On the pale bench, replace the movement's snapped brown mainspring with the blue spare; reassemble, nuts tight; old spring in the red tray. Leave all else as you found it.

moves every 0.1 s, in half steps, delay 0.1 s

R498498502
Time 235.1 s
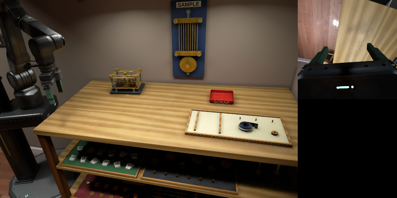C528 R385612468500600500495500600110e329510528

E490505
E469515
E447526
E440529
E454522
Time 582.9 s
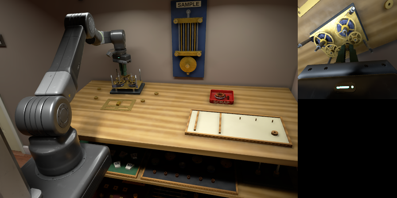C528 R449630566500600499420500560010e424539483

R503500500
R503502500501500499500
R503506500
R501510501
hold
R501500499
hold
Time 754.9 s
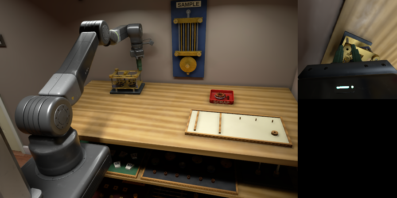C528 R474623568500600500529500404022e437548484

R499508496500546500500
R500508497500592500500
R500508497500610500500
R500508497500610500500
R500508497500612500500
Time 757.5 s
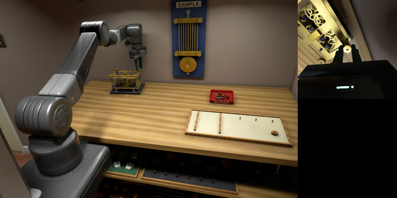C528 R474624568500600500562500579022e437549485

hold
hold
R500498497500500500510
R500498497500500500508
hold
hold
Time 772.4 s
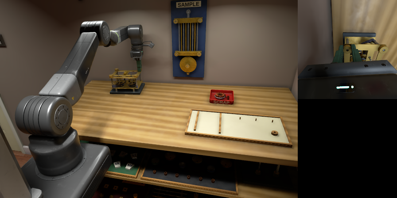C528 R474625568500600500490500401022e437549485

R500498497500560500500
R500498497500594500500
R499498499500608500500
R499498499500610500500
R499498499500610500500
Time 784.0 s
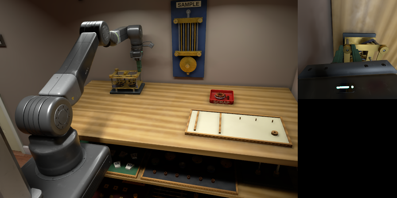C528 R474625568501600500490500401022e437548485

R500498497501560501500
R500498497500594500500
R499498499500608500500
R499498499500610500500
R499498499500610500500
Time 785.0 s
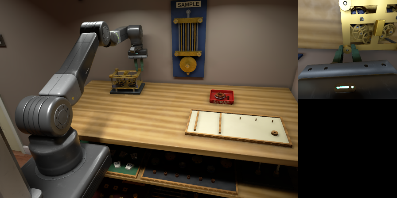C528 R474625568500600500406500535022e437548485

R501498499500612500500
R501500499500612500500
R501500499501610499500
R501500499501610499500
R500500497500612500500
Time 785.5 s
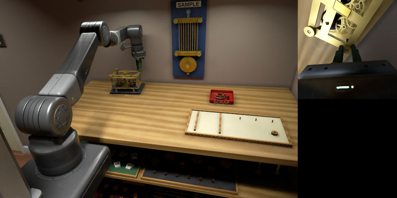C528 R474625568500600500482500598022e437549485

R500500497500612500500
R500500497500612500500
R500500497500594500500
R501500496500552500500
hold
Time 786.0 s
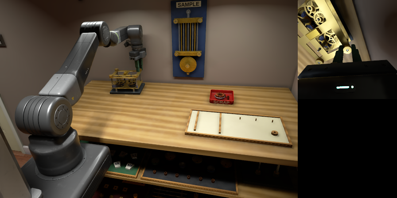C528 R474625568500600500561500579022e437549485

hold
R500498497500500500500
hold
hold
hold
R500498497500500500510
R500498497500500500508
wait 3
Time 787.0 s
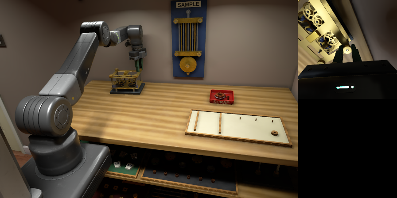C528 R474625568500600500562500578030e437549485

hold
hold
R500498497500470500500
R500500497501426499500
R500500497501398499500
R500500497500390500500
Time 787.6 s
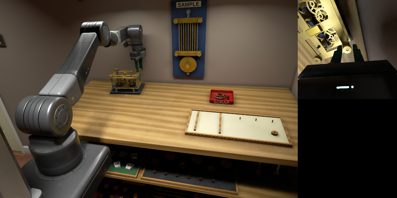C528 R474625568500600500531500595030e437548485

R500500497500390500500
R500500497500390500500
R501500496500388500500
R501500499500388500500
R501500499501388499500
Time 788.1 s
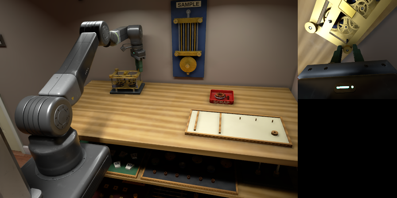C528 R474625568500600500435500576030e438549485

R501500499501388499500
R500500497500390500500
R500500497499390499500
R499500496499388499500
R499500496500388500500
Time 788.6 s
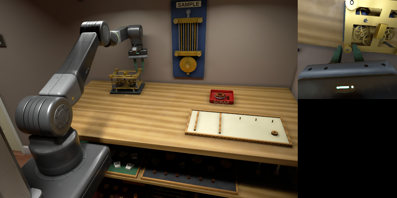C528 R475625568500600500401500483030e437548485

R499500496500390500500
R500500497500390500500
R500500497500388500500
R501500499500388500500
R501500499501418499500
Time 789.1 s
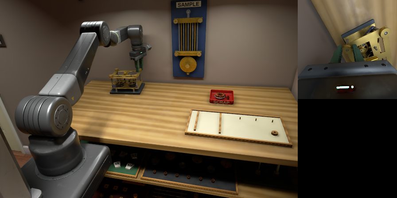C528 R474625568500600500464500407030e438549485

R501500499501462499500
hold
hold
R500500497500502500470
hold
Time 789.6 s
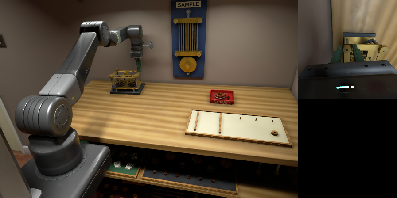C528 R474625568500600500490500401030e437549485

hold
hold
hold
R500500497500500500500
R500500497500510500500
R500500497500552500500
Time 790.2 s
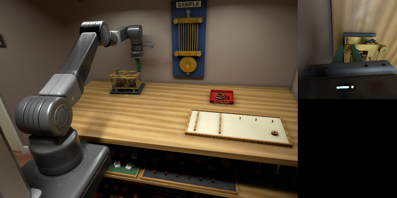C528 R474625568500600500490500401022e437549485

R500500497500594500500
R500500497500612500500
R500500497500614500500
R500500497500614500500
R500500497500614500500
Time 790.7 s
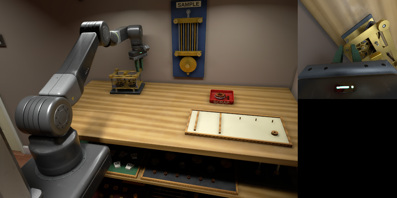C528 R474625568500600500417500444022e437549485

R500500497500614500500
R500500497500612500500
R500500497500612500500
R500500497500614500500
R500500497500614500500
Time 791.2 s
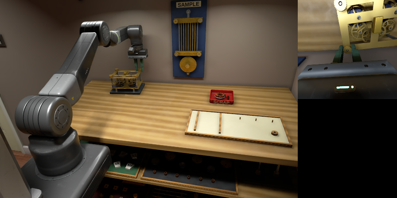C528 R474625568500600500410500544022e437548485

R500500497500612500500
R501500499500612500500
R501500499500614500500
R500500497500614500500
R500500497500610500500
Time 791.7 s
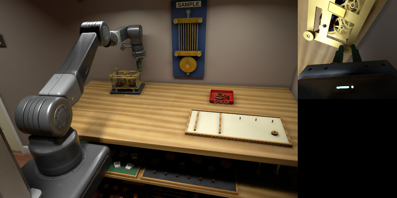C528 R474625568500600500493500600022e437549485

R500500497500594500500
R500500497500574500500
R499500499500552500500
R500500497500534500500
hold
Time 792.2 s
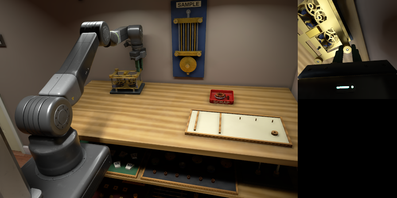C528 R474625568500600500558500581022e438549485

R500500497500506500500
hold
hold
R500500497500502500512
hold
hold
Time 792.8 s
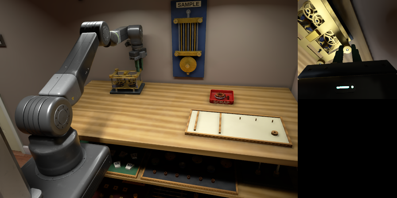C528 R474625568500600500562500579024e438549485

hold
hold
hold
R499490499501500499540
R497476497501500499540
R489450491500498500525
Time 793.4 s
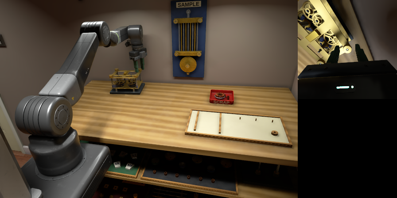C528 R474624568500600500562500578066e437547484

R475434483
R447426468
R424430454
R418438451
R431452456
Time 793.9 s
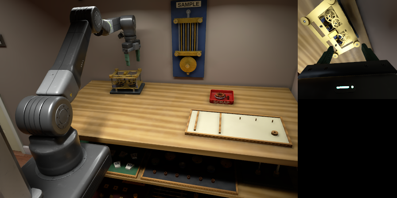C528 R462608561500600500562500579080e429526475

R451466470
R469472480
R486482489
R494488494
hold
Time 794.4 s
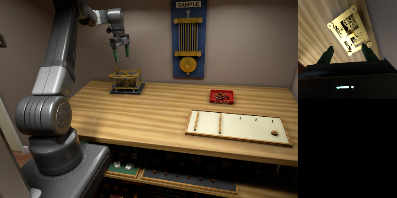C528 R452600555500600500562500579080e424518469

hold
hold
hold
hold
hold
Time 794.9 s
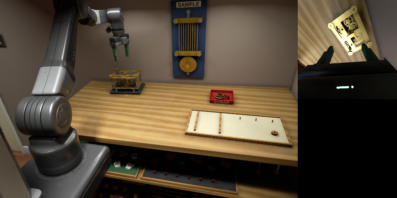C528 R452600555500600500562500579080e424518469

hold
hold
hold
hold
hold
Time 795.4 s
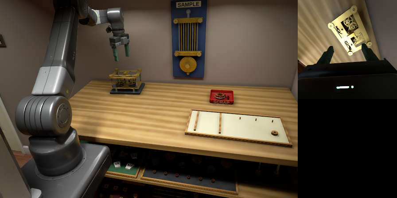C528 R452600555500600500562500579080e424518469

done
